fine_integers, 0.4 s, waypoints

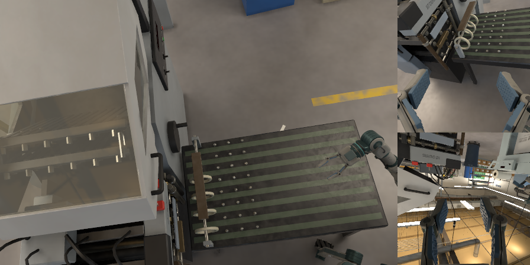R 443 -321 474, 56 80 -24, -83 53 -16, 50. L 417 284 433, 76 -49 -42, -63 -71 -32, 96. Base. Camera 565 197 1919, 28 -30 -91, -90 -42 -13
44257,-32130,47373,-9909,15609,5571,4972,41728,28401,43289,22832,-11503,16269,9600,0,0,0

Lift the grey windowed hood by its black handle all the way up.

43630,-34211,50800,-10617,12340,1904,4974,41732,28399,43287,22825,-11500,16286,9600,-2,0,0
